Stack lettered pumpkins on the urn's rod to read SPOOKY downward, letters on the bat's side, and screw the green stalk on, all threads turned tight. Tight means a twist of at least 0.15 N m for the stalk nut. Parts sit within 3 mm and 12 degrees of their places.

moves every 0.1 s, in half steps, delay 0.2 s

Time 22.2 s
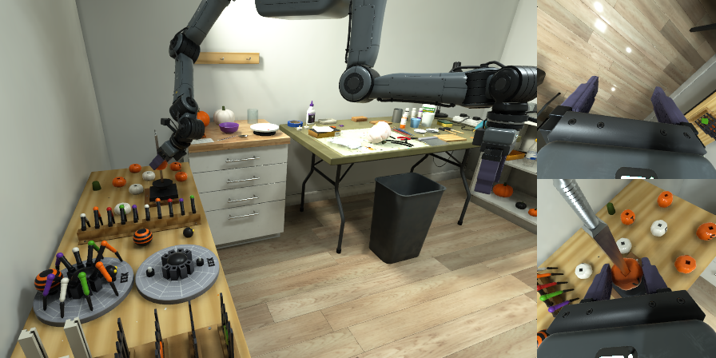C525 R394611511432569523532500595052e415510561 L620572405500600492431494428094e560527472

R501542502
R500528500500502500522
R500514500
R501504502
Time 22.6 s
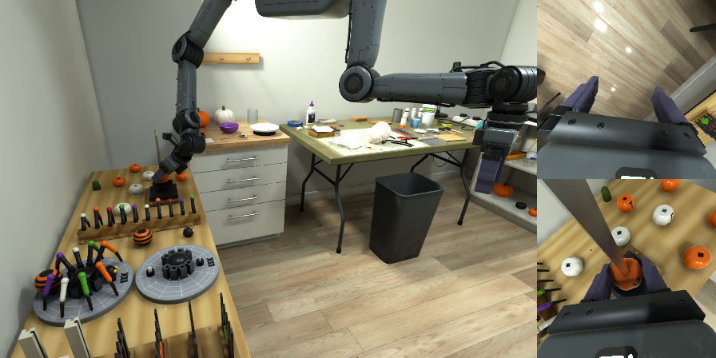C525 R394620511432569523532500595051e420513555 L620572405500600492431494428094e560527472

hold
hold
hold
hold
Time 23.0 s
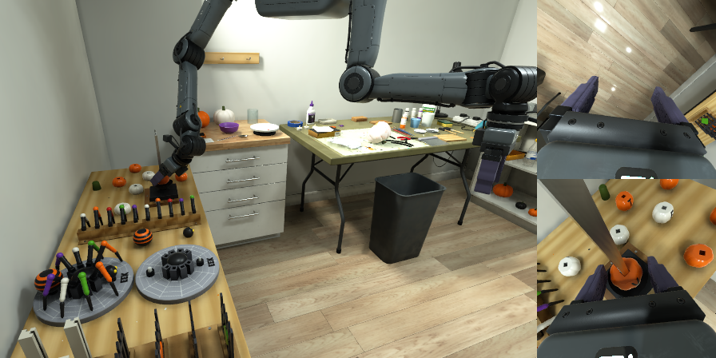C525 R394621511432569523532500595074e420513554 L620572405500600492431494428094e560527472

R500500500
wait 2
R524488492
R548474484
R563470477
R566468475500498497500
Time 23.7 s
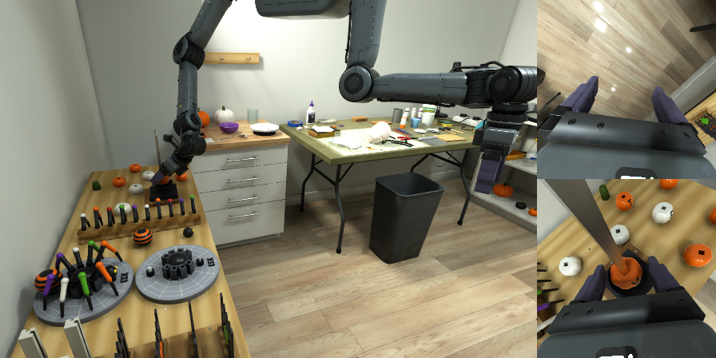C525 R397619510432569523532500595074e421514555 L620572405500600492431494428094e560527472

R562476476500494493500
R551486481497492490500
R541494479495486481500
R536498475495478474500
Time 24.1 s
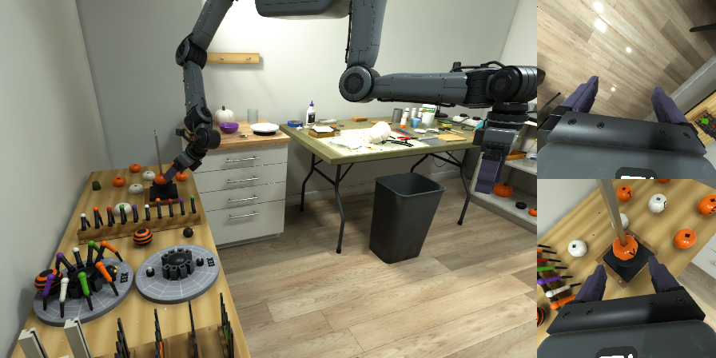C525 R410614505433571522530500595074e422515556 L620572405500600492431494428094e560527472

R533496475492472473500
R532492473490474477500
R518494481495484486500
R505498494498494494500
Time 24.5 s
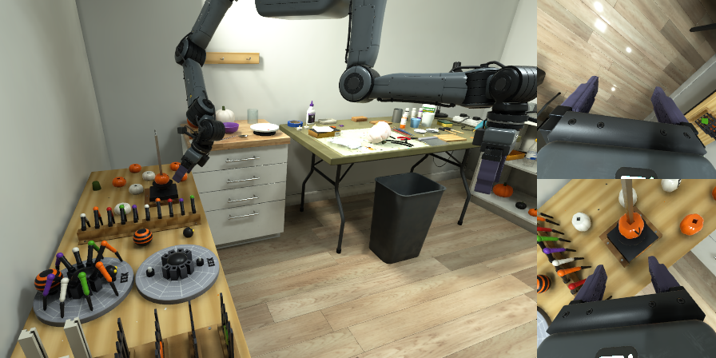C525 R418612500444582509515500599074e419513561 L620572405500600492431494428094e560527472

hold
hold
B500500499
B503500490
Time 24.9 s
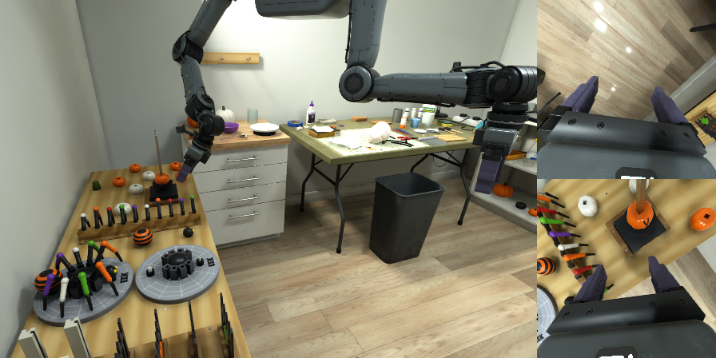C525 R421612498449586502508502600074e417512562 L620572405500600492431494428094e560527472

B508501473
B513502456
B516502445
B517502441
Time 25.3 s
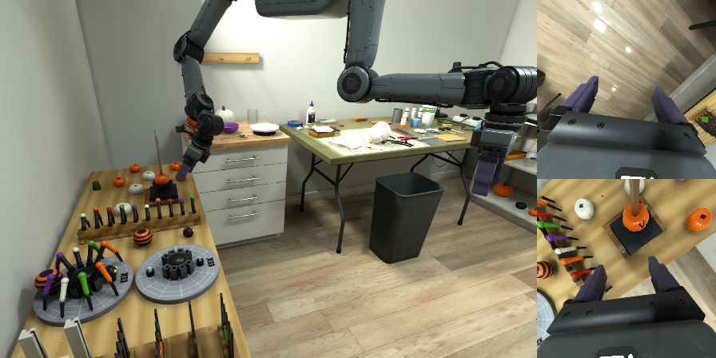C525 R418612502449586505513502599074e418512567 L612572398500600492427494432094e554527466

B517502444
B514501455
B508501471
B503500488
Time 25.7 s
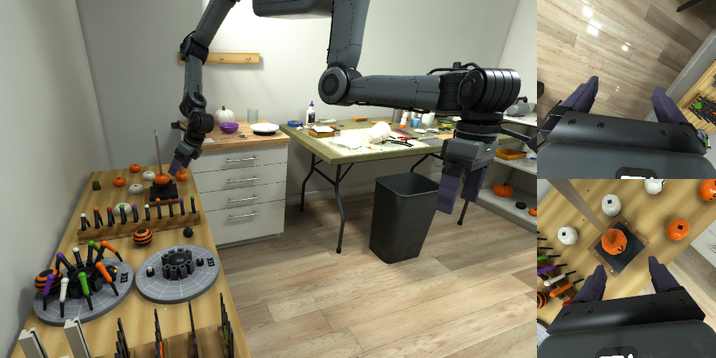C525 R411612512451586513529502596074e421512576 L586572380499600492418494444094e542527458

hold
hold
hold
hold
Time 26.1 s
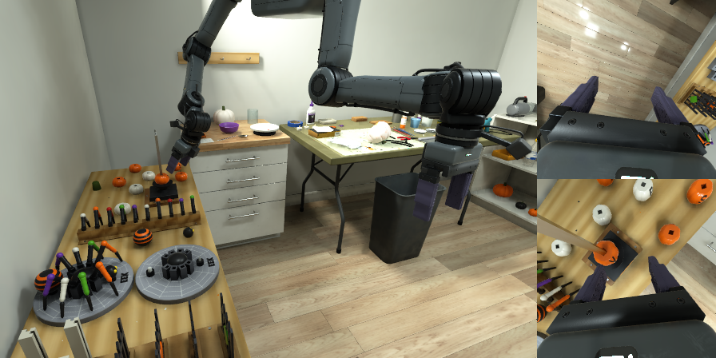C525 R409612516452586515534502594074e422512579 L577572375498600492415495448094e536527455

hold
R492490519501480502500 L490488487488494491500
R483480538501458504500 L482474473475488481500
R476474548501450504500e425424530 L475468471471486475500
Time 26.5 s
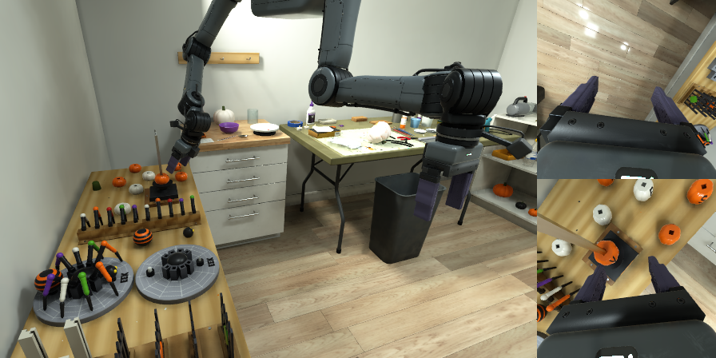C525 R409611516451586514532502595074e422512579 L577572375499600491415495448094e537527455

R476474538501448504500e435426527 L473462465469484473500
R479472529501448504500e446430521 L472460463468484474500
R474470525499446506500e455434519 L472464466471484475500
R471470522498444507500e465440519 L470466470472484473500
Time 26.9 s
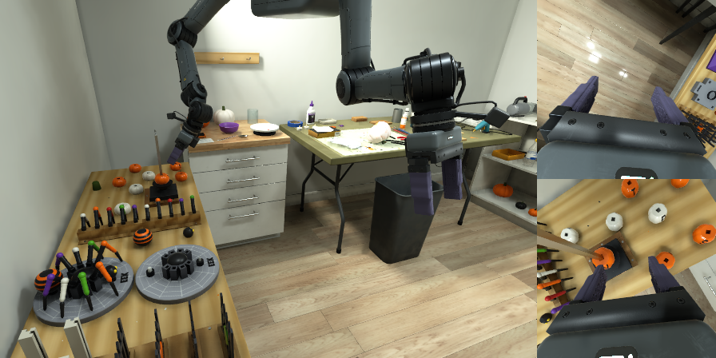C525 R403605526446584492489502599074e405493586 L571563367524592468422498438094e568525471

R468466517499440508500e478446537 L473470475475488477500
R464460512497434510500e496450564 L480476480480490480500
R460460510494430509500e508450580 L487486490488492487500
R458462504493428508500e514452578
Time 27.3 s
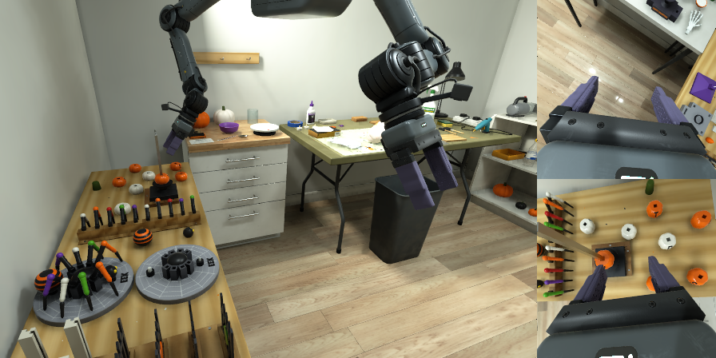C525 R396597530451580467446501584074e400481595 L565556361543578456428500430094e599507455

R456464495493428508500e513454563 L500498500
R457468493494426505500
R458470487494426502500
R458472484494428502500e491474502 L499500498
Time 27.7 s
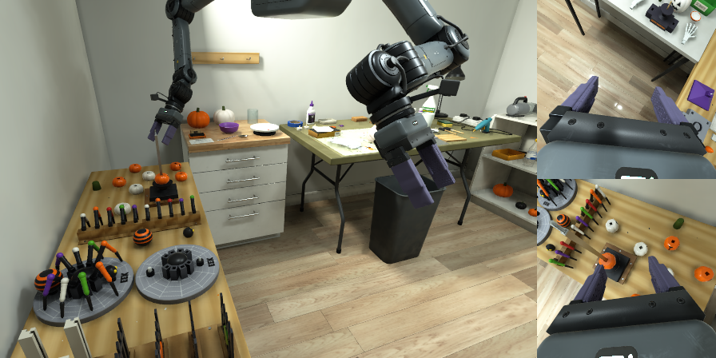C525 R387589529472576441410500543074e401470608 L565555361546577455430500429094e601504451

R459474483494428499500
R457474483494428499500
R454474479494428499500
R457478480496428498500
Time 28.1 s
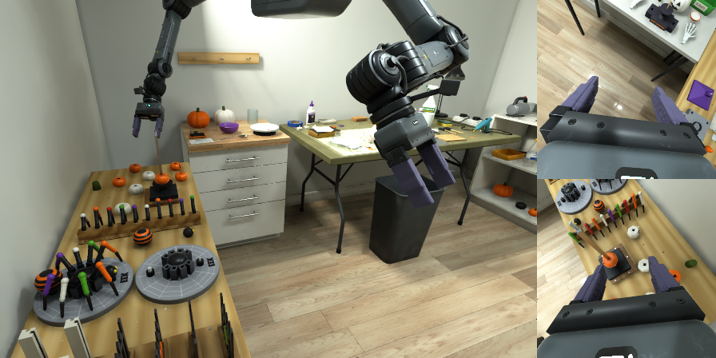C525 R379584526503573432400500496074e399467607 L565555361546577455430500429094e601504451

R456478478495428496500
R454478479496430495500
R461480482498442497500
R471486485499456498500
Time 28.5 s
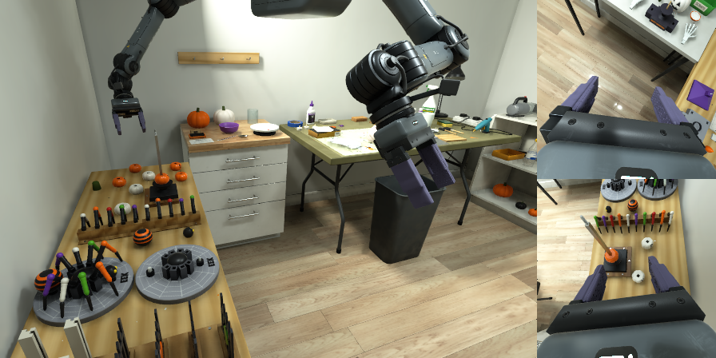C525 R367578522544570444421500439074e390468581 L565555361546577455429500429094e601504451

R485494494500472500500
R496498495
hold
hold
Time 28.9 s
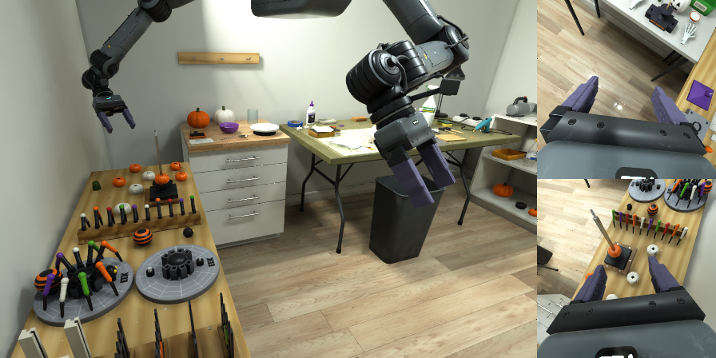C525 R363576520555570454437499423074e390471567 L565555360546577455429500429094e601504451

hold
R500504500 L500504500e497506502
R500514500e502516499 L500514500e498516501
R500526500e502528499 L500524500e500526503
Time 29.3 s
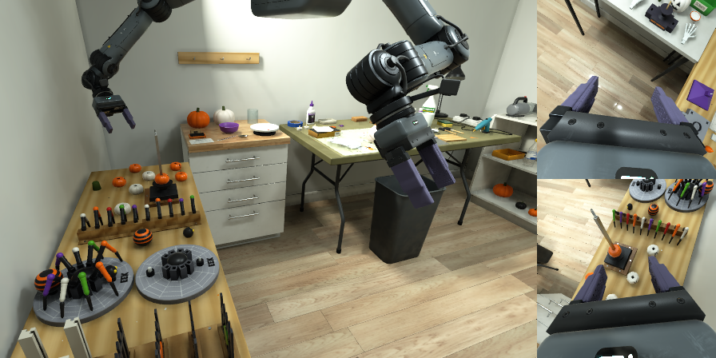C525 R363576520555570454436500423074e390472567 L565556361546577455429500429094e601505451

R500534500e500536500 L500534500e500536503
R498542501e502544499 L500542500e500540500
R500552500e504554495 L500552500e502538496
R502552499e505552496 L502550499e503538498
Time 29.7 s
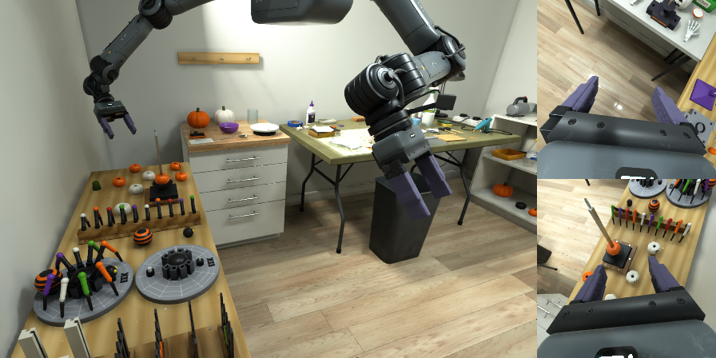C525 R362584520555570454436500423074e390480567 L565563361546577455429500429094e601512451

R502546499e502548499 L502546499e502540499
R500542500e500544500 L498544501e498542501
R500542500e500542500 L498542501e498542501
R500538500e500538503 L500538500e500542503
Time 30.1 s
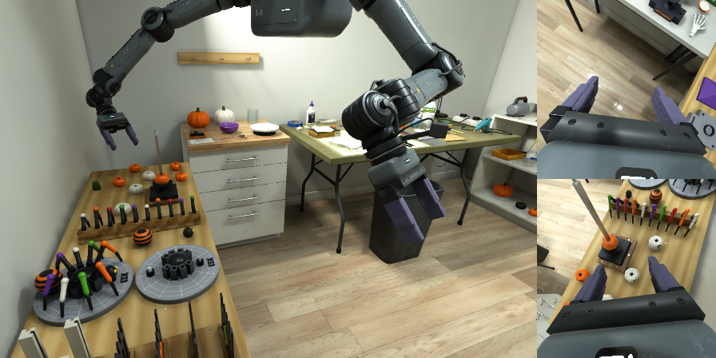C525 R363595520555570454436500423074e391491566 L565574360546577455429500429094e601521451

R500538500e500538503 L500538500e500542503
R498540501e500540500 L500540500e500542503
R500542500e500542500 L500542500e500542500
R502544499e500544500 L500544500e500542500
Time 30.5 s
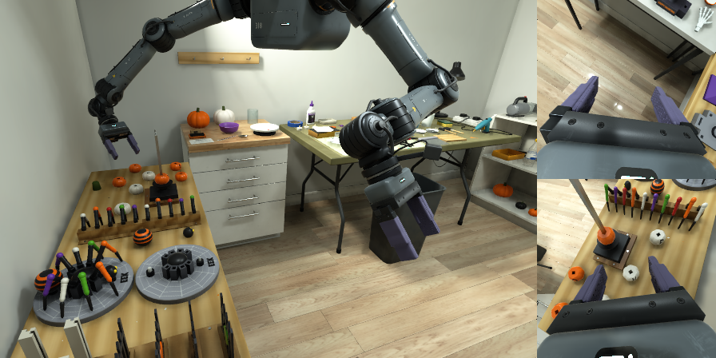C525 R363604520555570454436500423074e391500566 L565583360546577455429500429094e601530451

R500542500e498540501 L500542500e501542502
R500542500e500542500 L500542500e501542502
R500542500e500544500 L500542500e498542501
R500540500e500540500 L500540500e498542501
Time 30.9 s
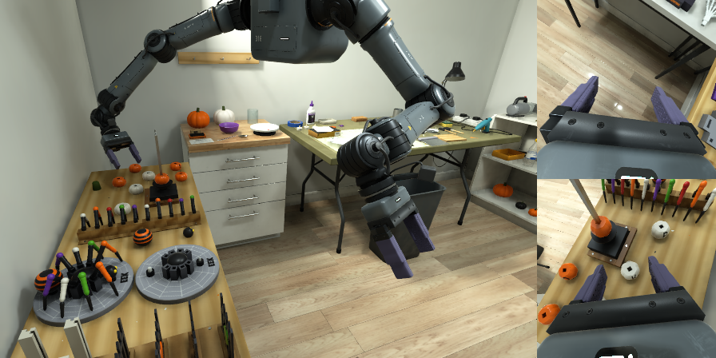C525 R363612520555570454436500423074e391507566 L565591360546577455429500429094e601537451

R500538500e500536503 L500538500e500542503
R500532500e496530505 L500532500e498544504
R500522500e495520506 L500522500e496538505
R497510500e498510504 L500510500e498520504
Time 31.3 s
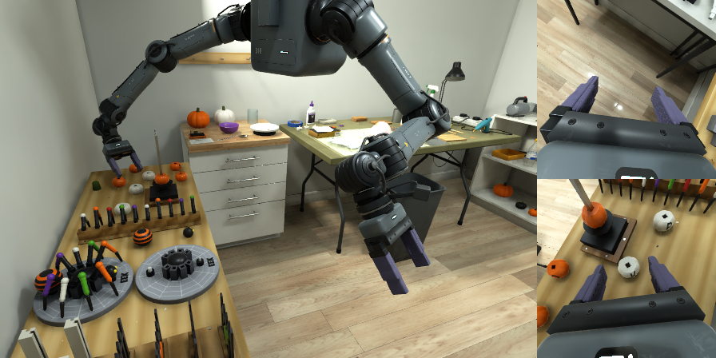C525 R363622520555570454436500423074e390517566 L565601360546577455429500429094e601549451

Re500502500
hold
hold
L500502500
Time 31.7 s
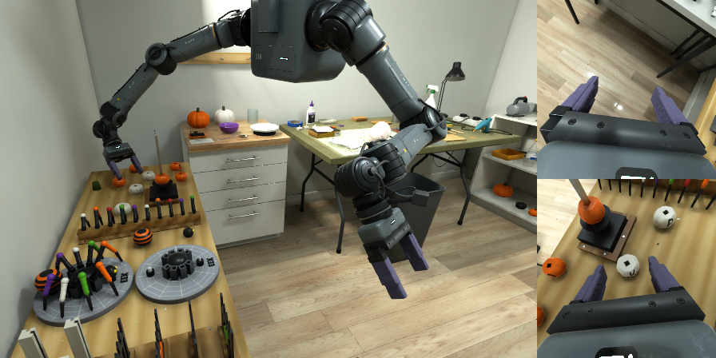C525 R363623520555570454436500423074e390518567 L565602360546577455429500429094e601551452

hold
R506516495
R516536488
R522548483
R522548483
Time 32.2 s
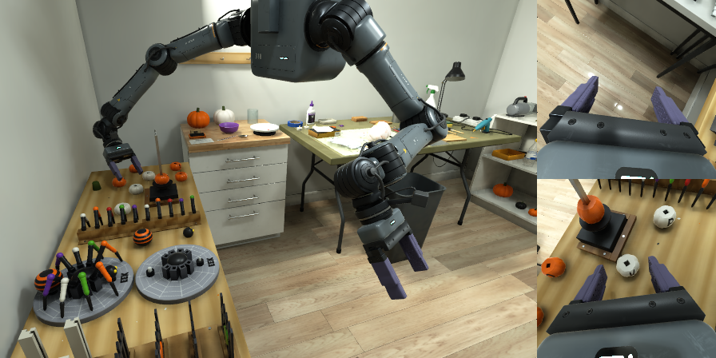C525 R363625519555570454436500423074e391522565 L565602361546577455429500429094e601551451

R518540487
R513532490500500500474
R508522494
R505510496
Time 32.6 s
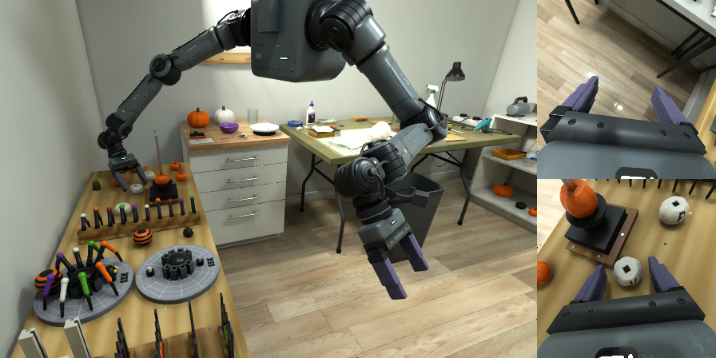C525 R368635516555570454436500423074e396531561 L565602360546577455429500429094e601551451

hold
hold
hold
hold
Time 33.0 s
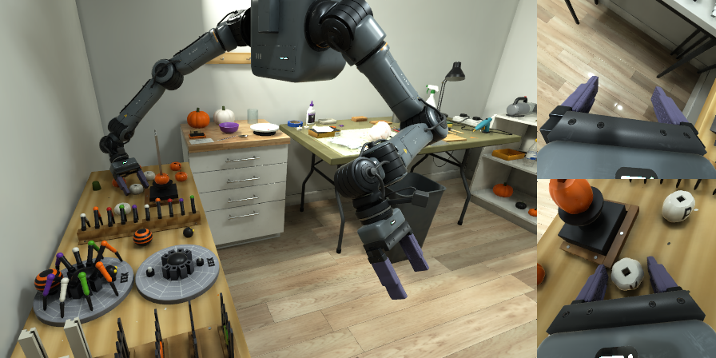C525 R369637515555570454436500423062e397532560 L565602360546577455429500429094e601551451

hold
R500502500500500500495
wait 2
R500500500
R500494500 L500492500e500494503
R500482500e502486499 L500480500e500484503
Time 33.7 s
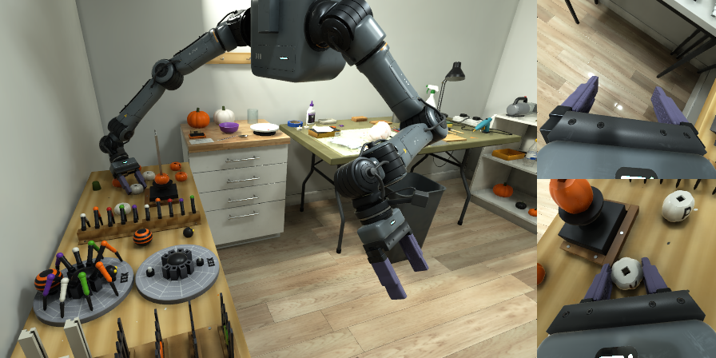C525 R369637515555569454436500423052e397532560 L565602361546577455429500429094e601551451

R500470500e503474498 L500470500e500470500
R500460500e502462499 L500462500e500460500
R500452500e495450504 L500454500e500458503
R500446500e490442510 L500448500e498462504
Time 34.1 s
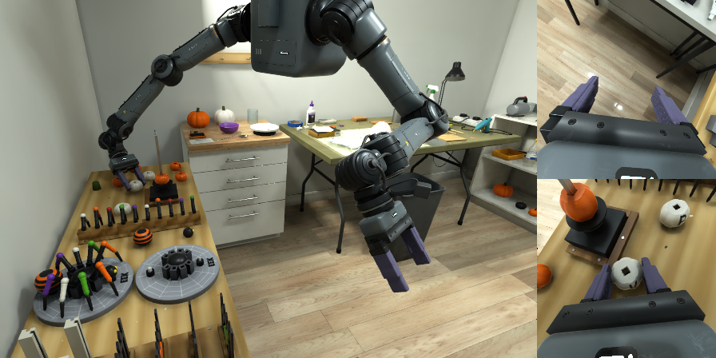C525 R369630515555569454436500423052e397526560 L565596360546577455430500429094e600545452

R500448500e493446508 L498450501e498462504
R500456500e498456501 L499456498e500458500
R502460499e500462500 L502460499e502458499
R502462499e502464499 L502462499e502460499
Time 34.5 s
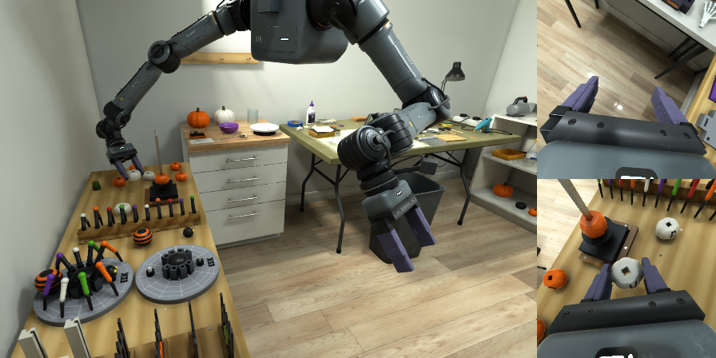C525 R368620515555570454436500423052e395516561 L565586361546577455429500429094e600539452

R498460501e501462502 L498462501e500462500
R500462500e503464500 L498462501e500460500
R500462500e503464500 L500462500e500458500
R501458502e500458500 L502458499e501458502
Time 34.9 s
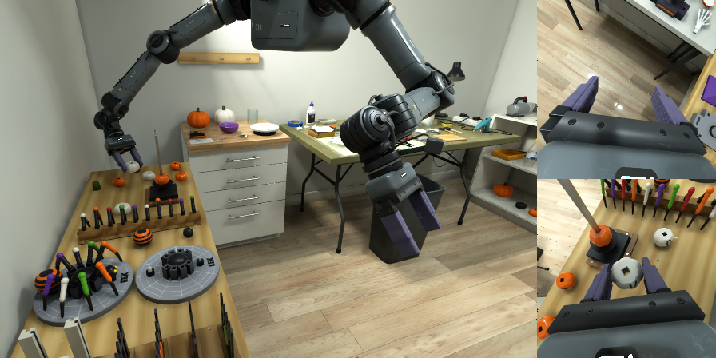C525 R368610515555570454436500423052e395505561 L565576361546577455429500429094e600528452

R500458500e498458501 L500456500e501460502
R499460498e500462500 L498462501e500460500
R503462500e502464499 L500462500e500460500
R500462500e502464499 L502462499e500460500
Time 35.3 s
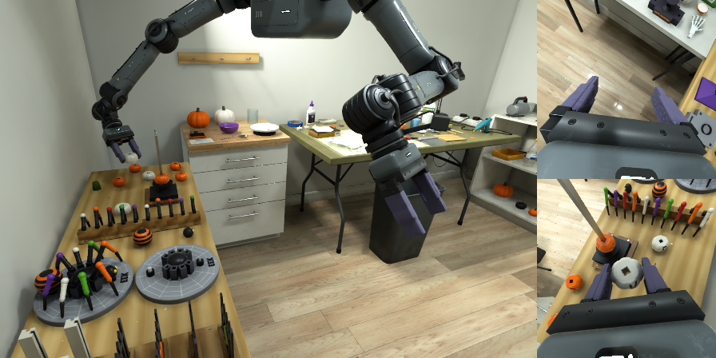C525 R368601515555570454436500423052e395496561 L565567361546577455429500429094e600519452

R498460501e501462502 L500462500e500460500
R501462502e502464499 L500462500e502458499
R500468500e508474494 L500468500e503456498
R502478499e513486490 L500478500e505462496
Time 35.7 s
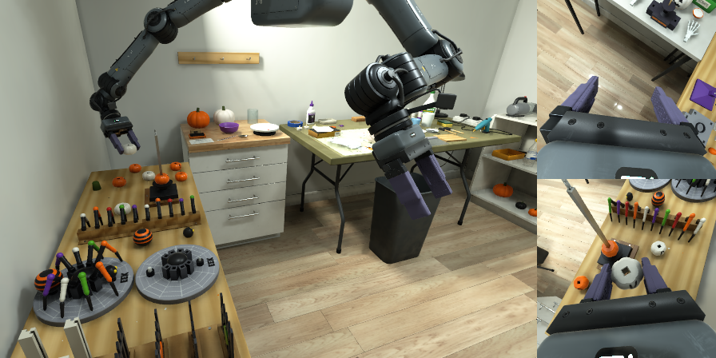C525 R369593515555569454436500423052e395487561 L565558361546577455429500429094e600510452

R502490499e507496492 L500490500
Re502500499
hold
hold
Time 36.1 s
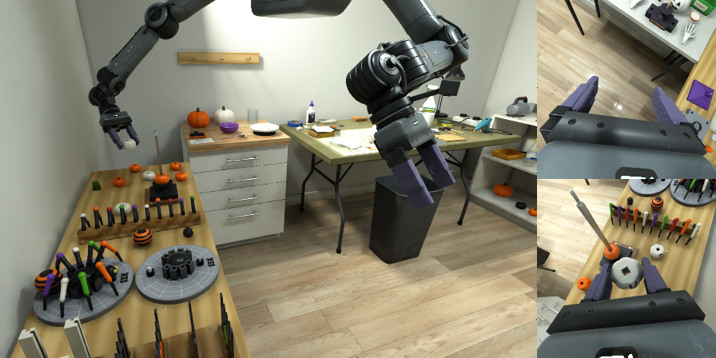C525 R369590515556569454436500423052e397486560 L565556360546577455429500429094e601504451

hold
R506486498500516500500
R512470493502530499500
R514458492500536500500
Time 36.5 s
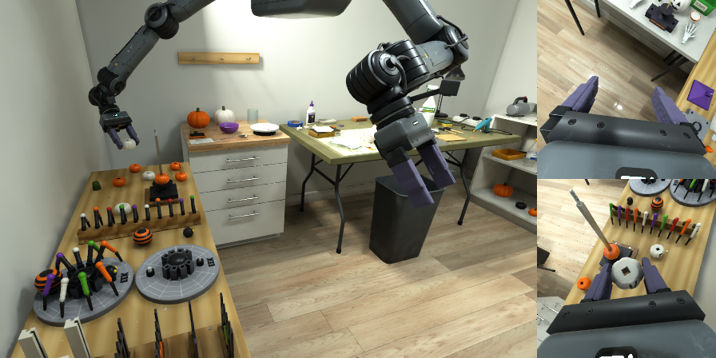C525 R369589514553569452433500426052e395482563 L565555360546576455430500429094e601504451

R522452486499544498500
R526444485499552498500
R526440485500560500500e522462629
R528438484498568501500e535470622
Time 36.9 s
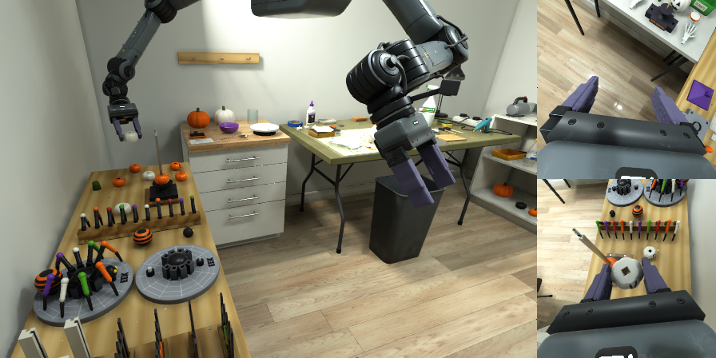C525 R374579512535570437412501452052e392469587 L565555360546577455429500429094e601504451

R531442484498570501500
R531446484497572500500
R532454486499572498500
R532462489500570500500
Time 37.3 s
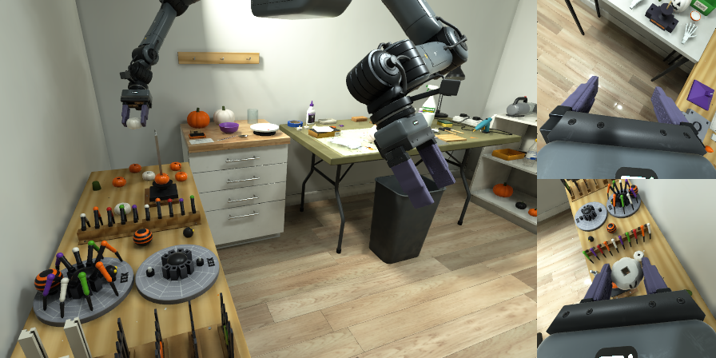C525 R380566509497569428400500504052e399463609 L565555360546577455430500429094e600505452

R530474490498570501500
R531486491498572501500
R535496496500572500500
R536502498501572502500e490564440
